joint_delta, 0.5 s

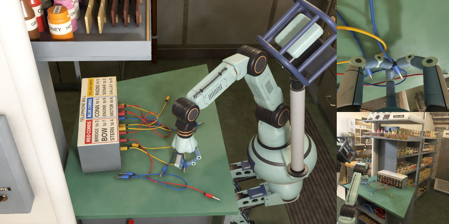R joints -39 12 84 -2 69 -83, 412 327 24, -1 14 -99, -53 84 12, 7, tips 0 -9 129, 11 10 132, -10 -1 129. Torso joints 47. Base. Camera 521 1277 1112, -4 -76 -65, -100 3 2

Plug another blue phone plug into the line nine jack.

R491487440497571519493t500508495i484488487m515498490 B500500500
